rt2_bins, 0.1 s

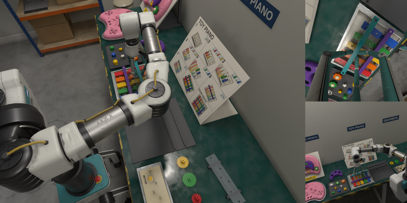R 516 188 68, 2 -1 -100, -98 18 -2, 15, tips 0 -17 199, 10 8 197, -9 8 198. Base. Camera 304 -490 812, 22 54 -82, 90 -44 -5

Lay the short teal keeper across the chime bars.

0 128 128 127 128 128 128 254 128 128 128 128 128 128 128 128 128 128 128 128
